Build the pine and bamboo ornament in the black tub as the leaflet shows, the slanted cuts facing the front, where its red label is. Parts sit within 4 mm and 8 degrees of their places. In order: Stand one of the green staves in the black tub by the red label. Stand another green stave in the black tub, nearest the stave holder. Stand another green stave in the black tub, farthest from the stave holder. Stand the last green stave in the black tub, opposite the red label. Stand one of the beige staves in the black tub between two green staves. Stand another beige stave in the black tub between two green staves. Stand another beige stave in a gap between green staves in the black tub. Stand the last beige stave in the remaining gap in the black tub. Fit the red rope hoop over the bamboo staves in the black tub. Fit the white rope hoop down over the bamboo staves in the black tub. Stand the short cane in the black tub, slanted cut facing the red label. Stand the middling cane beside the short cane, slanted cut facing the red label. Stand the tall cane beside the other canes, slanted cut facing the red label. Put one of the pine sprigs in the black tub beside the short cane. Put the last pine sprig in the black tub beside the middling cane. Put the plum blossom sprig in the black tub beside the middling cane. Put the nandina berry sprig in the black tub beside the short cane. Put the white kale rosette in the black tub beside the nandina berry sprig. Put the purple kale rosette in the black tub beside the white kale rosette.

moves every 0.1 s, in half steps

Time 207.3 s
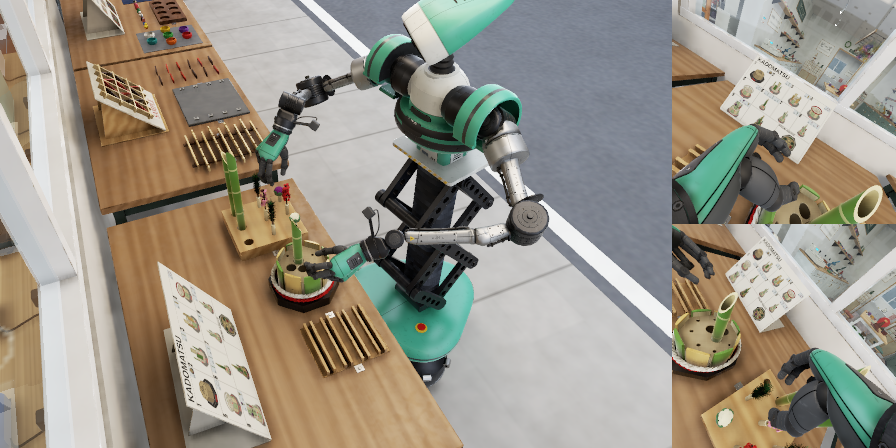C542 R451742572500600500436501423042t515518624i524576626m506575626r490540566l478539559e476725668 L483754493423550539545499589037t515479624i524427625m507428625r490460566l479461560e615722496

R449460541502520500500 L513476435450496462500
R451462541502520500500 L511484441449528470500
R458464535500516500500 L507486453458544479500
R465468528500514502500 L506488466467544486500
R465472526500514502500 L503490472473542491500
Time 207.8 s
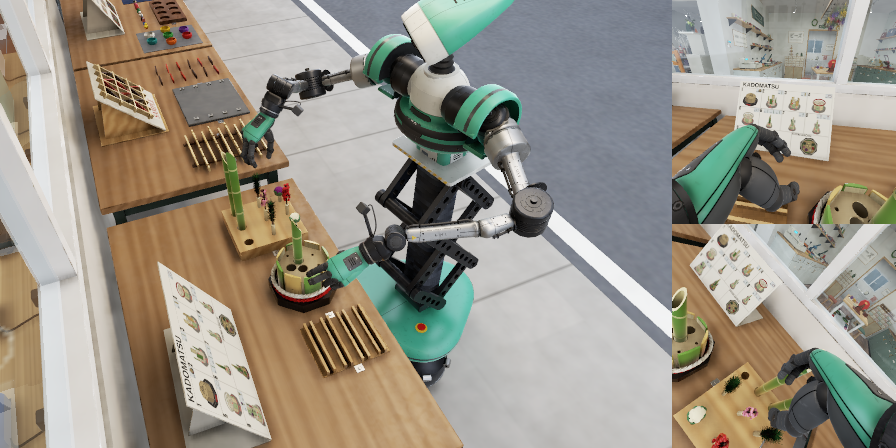C542 R439733581500600501425500434042t515518624i524576626m506575626r490540566l478539559e475720672 L486752481445577532567519571037t515479624i524427625m507428625r490460566l479461560e613709491

R465476524502514500500 L503490472475542491500
R465476522500512500500 L503490474475542491500e481472492
R465476522500512500500 L502490478475542491500
R457472525500514500500 L503490474471548489500
R447468526500518500500 L503490470467558486500
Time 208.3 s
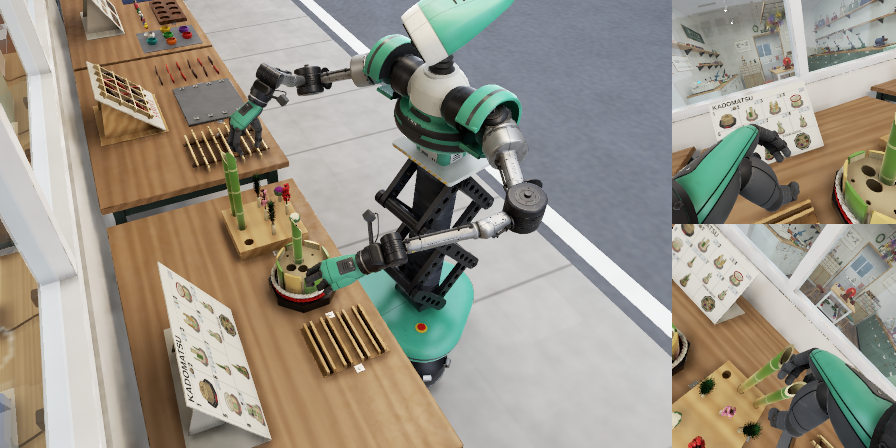C542 R429726587500600501417501444042t515518624i524576626m506575626r490540566l478539559e473717672 L487750474465589531591524534037t515479624i524427625m507428625r490460566l479461560e608704490

R437468523500520500500 L504490468463566486500
R434472517502520500500 L503490470461568486500
R434482513502518500500 L503488470461568486500
R440492511500516502500 L506490468461566486500
R459510507500512502500 L505490472465560486500
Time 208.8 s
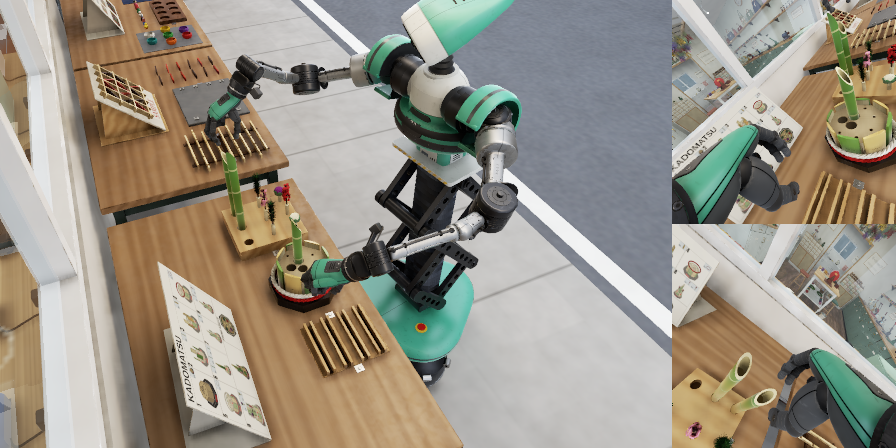C542 R414722590501600501410501456042t515518624i524576626m506575626r490540566l478539559e471713667 L489748466489598515596514477037t515479624i524427625m507428625r490460566l479461560e589705491

R479524504 L507492477469550486500
R494528501e503504508 L506494485477536491500
R500520502 L503498490485522494500
R502508500 L503498494492512497500
hold
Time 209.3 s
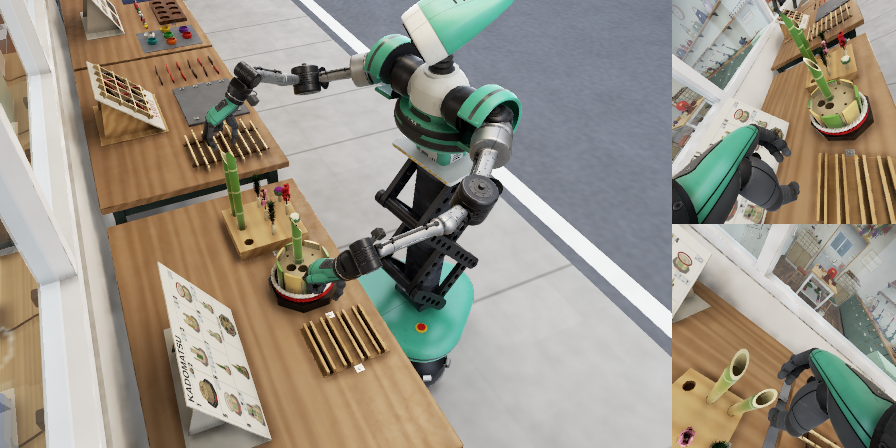C542 R411727591500600502409501459042t515518624i524576626m506575626r490540566l478539559e471714668 L491747461499600500585501448037t515479624i524427625m507428625r490460566l479461560e578701493

hold
R500500500
hold
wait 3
R502514500 L500500500
R502530498
